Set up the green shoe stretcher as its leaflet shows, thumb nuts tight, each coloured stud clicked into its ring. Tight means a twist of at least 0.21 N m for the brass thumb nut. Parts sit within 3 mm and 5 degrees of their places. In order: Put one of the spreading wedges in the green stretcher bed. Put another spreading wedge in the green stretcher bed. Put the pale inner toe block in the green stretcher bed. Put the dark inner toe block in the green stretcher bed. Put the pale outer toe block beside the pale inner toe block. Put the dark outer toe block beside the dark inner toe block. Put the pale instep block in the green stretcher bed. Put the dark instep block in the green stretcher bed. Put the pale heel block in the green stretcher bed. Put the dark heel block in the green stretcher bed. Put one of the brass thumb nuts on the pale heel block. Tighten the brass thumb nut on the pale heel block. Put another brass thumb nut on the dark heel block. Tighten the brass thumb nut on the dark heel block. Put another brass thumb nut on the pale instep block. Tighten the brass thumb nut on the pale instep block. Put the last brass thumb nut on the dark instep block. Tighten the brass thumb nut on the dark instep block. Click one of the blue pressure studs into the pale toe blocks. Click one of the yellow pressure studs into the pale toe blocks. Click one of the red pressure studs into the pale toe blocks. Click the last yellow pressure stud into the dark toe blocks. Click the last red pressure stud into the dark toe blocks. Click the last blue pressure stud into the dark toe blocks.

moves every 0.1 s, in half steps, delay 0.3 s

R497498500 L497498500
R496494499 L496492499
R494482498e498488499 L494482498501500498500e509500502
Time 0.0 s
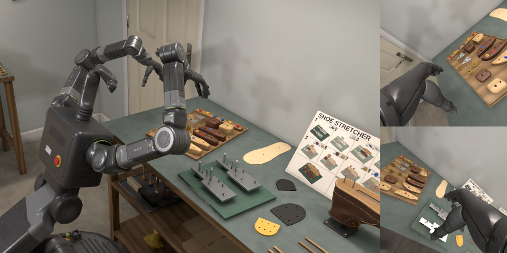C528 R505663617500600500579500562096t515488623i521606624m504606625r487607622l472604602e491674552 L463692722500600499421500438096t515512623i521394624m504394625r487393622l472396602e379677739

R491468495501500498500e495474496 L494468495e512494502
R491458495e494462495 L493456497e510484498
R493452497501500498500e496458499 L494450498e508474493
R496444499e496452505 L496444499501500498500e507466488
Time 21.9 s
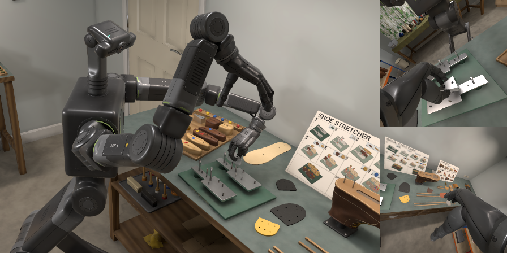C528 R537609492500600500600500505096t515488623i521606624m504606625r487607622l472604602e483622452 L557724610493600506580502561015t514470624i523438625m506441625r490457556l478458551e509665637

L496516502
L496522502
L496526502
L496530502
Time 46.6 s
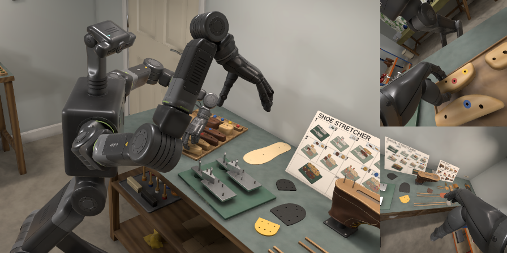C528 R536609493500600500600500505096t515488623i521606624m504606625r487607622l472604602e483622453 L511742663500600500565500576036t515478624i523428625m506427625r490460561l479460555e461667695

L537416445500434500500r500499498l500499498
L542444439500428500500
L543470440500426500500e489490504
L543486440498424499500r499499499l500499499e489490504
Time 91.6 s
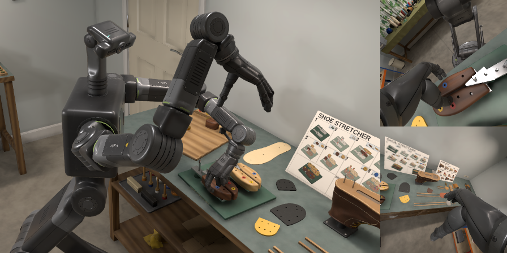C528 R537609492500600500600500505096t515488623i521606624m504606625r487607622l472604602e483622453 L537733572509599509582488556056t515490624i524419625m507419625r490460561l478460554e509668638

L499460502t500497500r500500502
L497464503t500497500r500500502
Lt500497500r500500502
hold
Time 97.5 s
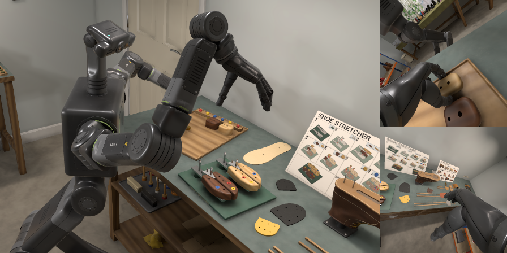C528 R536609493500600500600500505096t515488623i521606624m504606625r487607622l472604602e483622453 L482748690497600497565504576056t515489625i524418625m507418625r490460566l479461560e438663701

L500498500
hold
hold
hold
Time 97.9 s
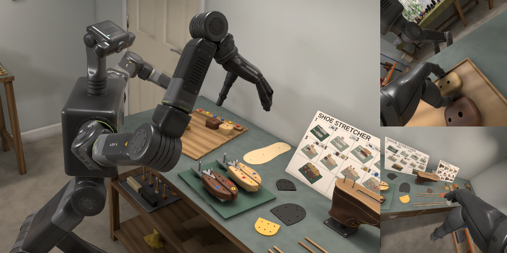C528 R536609493500600500600500505096t515488623i521606624m504606625r487607622l472604602e483622453 L483748690497600497565504576059t515490625i524416625m507416625r490460566l479461560e438664701

Lt500497500i500501500m500501500
Lt501490500i500505500m500504500r500500498l500500498
L502498501t500496500i500502500m500502500r499500500l500501500
Lt500502500r500500501
Li500499500m500499500r500500501l500500501
hold
L500498497
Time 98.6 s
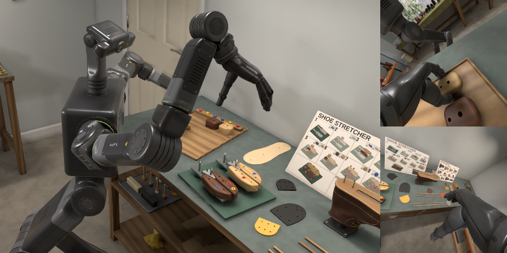C528 R536609493500600500600500505096t515488623i521606624m504606625r487607622l472604602e483622453 L483748690497600497565504576051t515485625i524419625m507418625r490460565l479461559e438664701

L498498496
L497498495
hold
hold
hold
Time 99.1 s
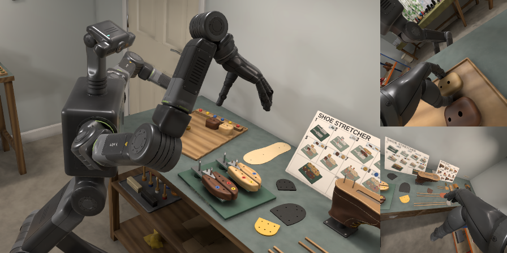C528 R536609493500600500600500505096t515488623i521606624m504606625r487607622l472604602e483622453 L483748690497600497565504576056t515489625i524418625m507418625r490460566l479461560e438664701

L499498502
hold
L499498502
hold
L500496500
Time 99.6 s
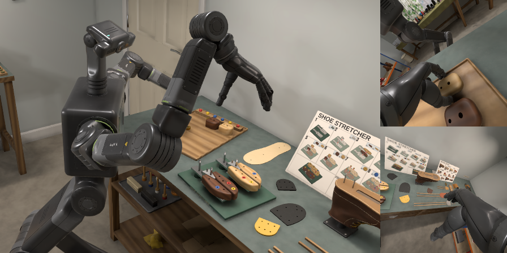C528 R536609493500600500600500505096t515488623i521606624m504606625r487607622l472604602e483622453 L482748690497600497565504576056t515489625i524418625m507418625r490460566l479461560e438663701

hold
hold
Lt500495500i500505500m500505500
L500498500
Lt500495500i500505500m500505500
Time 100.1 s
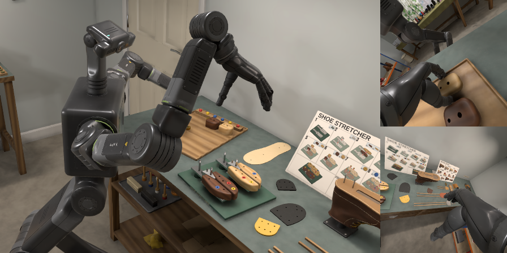C528 R536609493500600500600500505096t515488623i521606624m504606625r487607622l472604602e483622453 L482748690497600497565504576056t515489625i524418625m507418625r490460566l479461560e438663701

Lt500499500i500501500m499500500
Lt501490498i500504499m500504499r500500499l500500499
Lt501479497i499509499m500508498r500500497l501500497
Lt502473494i499513498m500512497
Lr500500497
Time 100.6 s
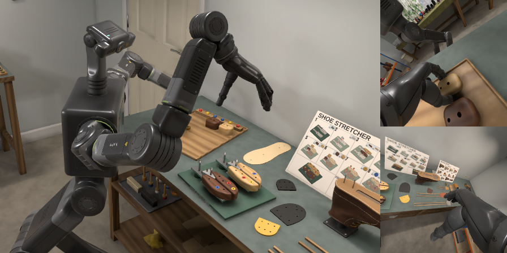C528 R536609493500600500600500505096t515488623i521606624m504606625r487607622l472604602e483622453 L482748691497600497565504576050t515486625i524422625m506421625r490460566l479461560e438663701

L500484497t502474494i499515498m499514497r500500497l501500498
L500458497500498500500l501500498
L505424494500494500500r500500497l500500498
L513400484500486500500r500500497l500500498
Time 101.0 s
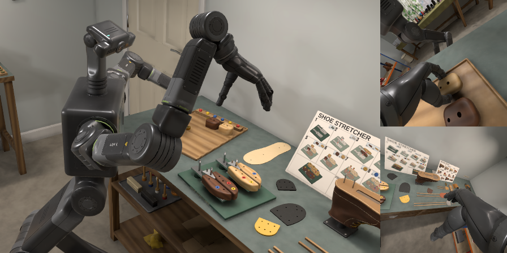C528 R536609493500600500600500505096t515488623i521606624m504606625r487607622l472604602e483622453 L482748691497600497565504576046t515483624i524422625m507422625r490460563l479461557e438663701

L527390470500472500500
L542394454500452500500r500499497l500499498
L555414442500438500500
L561440434500432500500
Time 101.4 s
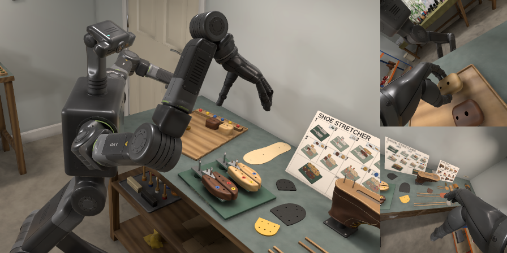C528 R536609493500600500600500505096t515488623i521606624m504606625r487607622l472604602e483622453 L483735689497600496562504579046t515484624i524422626m506422625r490460560l479461554e433661701

L561466431500430500500r499499499l500499499
L564482431500428500500
L564492431498428499500
L564498431498428499500r500498499l500499499
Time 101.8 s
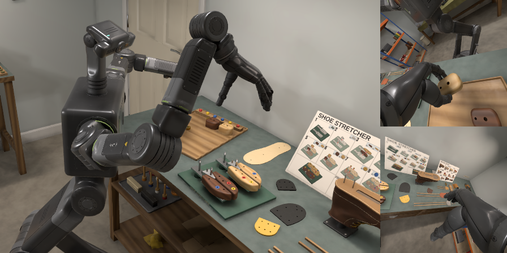C528 R536609493500600500600500505096t515488623i521606624m504606625r487607622l472604602e483622453 L495717677499600496523504597046t515484624i524422626m506422625r490459557l479460552e430659701

L564500431498428499500
L564502431501426498500
L564502431501428498500
L562500432501430498500
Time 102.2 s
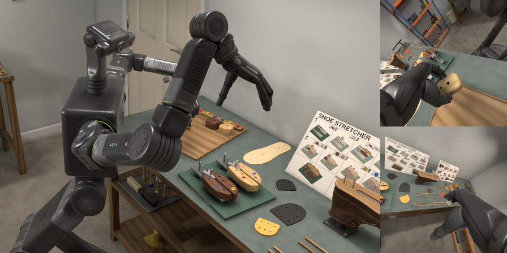C528 R536609493500600500600500505096t515488623i521606624m504606625r487607622l472604602e483622453 L506716666500600496480504598046t515484624i524422626m506422625r490458556l478459552e429659701

L561500434500432497500e541500500
L557500436500434497500e552498496
L556498437500436497500e568496493
L557500438501438498500
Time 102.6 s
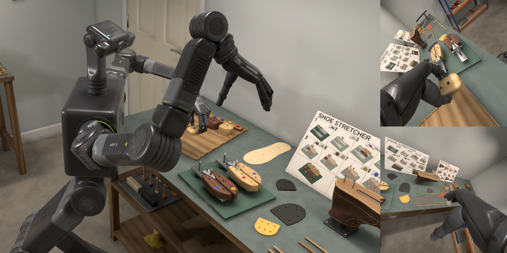C528 R536609492500600500600500505096t515488623i521606624m504606625r487607622l472604602e483622453 L520716651502600497432503573046t515484624i524422626m506422625r490457556l478458551e435660701

L559498440503438497500
L559498437500434497500
L561498434500430497500
L564498431500426497500
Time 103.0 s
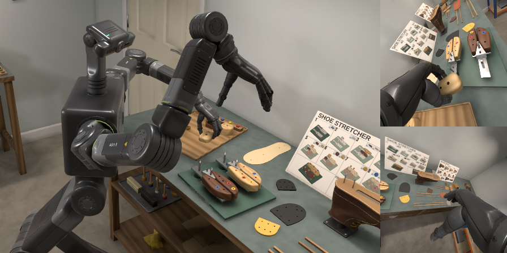C528 R536609492500600500600500505096t515488623i521606624m504606625r487607622l472604602e483622453 L531716639503600499407503538046t515484624i524422626m506422625r490457556l478458551e450659699

L567498430500426497500e640508415
L564500431498426499500e634506400
L561502434500430500500e621506392
L548514446500444500500e591512406
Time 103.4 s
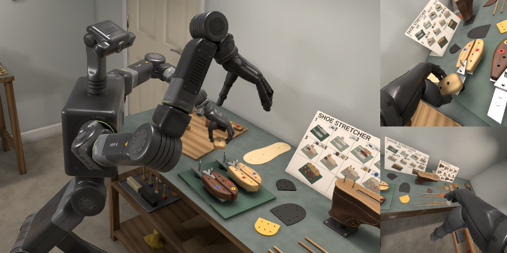C528 R536609492500600500600500505096t515488623i521606624m504606625r487607622l472604602e483622453 L542716628504600501400504498046t515484624i524422626m506422625r490457556l478458551e469661691

L533526462501460498500
L515524481501476498500
L504510495
L499500502
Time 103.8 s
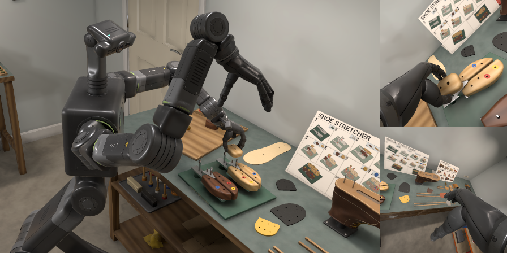C528 R537610492500600500600500505096t515488623i521606624m504606625r487607622l472604602e483622452 L554717615504600502412504453046t515484624i524422626m506422625r490457556l478458551e492662672

hold
hold
hold
hold
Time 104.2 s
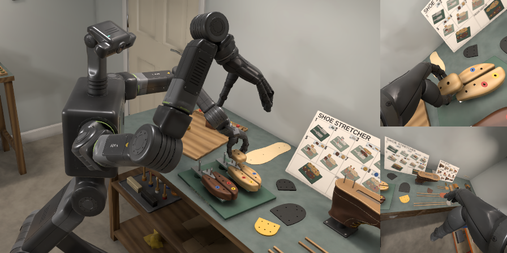C528 R536609492500600500600500505096t515488623i521606624m504606625r487607622l472604602e483622453 L557721612504600503417505444046t515484624i524422626m506422625r490457556l478458551e496664666

L497498503
L496498505
hold
hold
